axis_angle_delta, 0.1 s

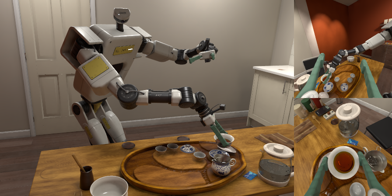R 835 -97 154, 60 19 -77, 26 -97 -4, 100. L 603 159 516, 4 -100 -7, -97 -2 -25, 124. Camera 1026 -1272 711, -46 84 -30, 87 49 2

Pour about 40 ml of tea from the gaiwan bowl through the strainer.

right position: 1.8 -2.5 1.4; rotation: 0.81 -0.48 -0.32 5.6; gripper: 9.1
left position: 0.0 0.0 0.0
